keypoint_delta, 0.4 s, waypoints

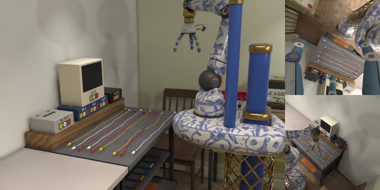R 269 182 1792, 0 100 0, -39 0 -92, 142, tips 0 -82 147, 71 41 147, -71 41 147. Base. Camera 608, 0 25 97, 100 2 0

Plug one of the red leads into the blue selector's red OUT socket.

R500500500495500487505500513t500514504i488493504m512493504 B500500500
